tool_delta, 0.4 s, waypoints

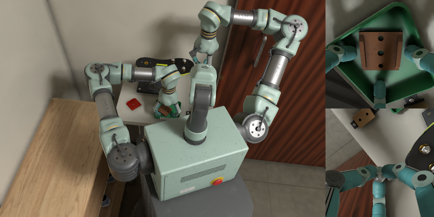R 179 823 864, 0 100 0, -31 0 95, 10, tips 0 -13 145, 11 5 145, -12 6 145. L 37 1051 791, 0 100 0, 12 0 99, 64, tips 0 44 146, 36 -21 146, -29 -17 145. Base. Camera 1069, 1 79 61, 100 -1 0

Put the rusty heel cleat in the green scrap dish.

R500500500500500500490t502520488i482484485m510490493 L505500465500499496509t500500501i503498500m491495502 B500500500
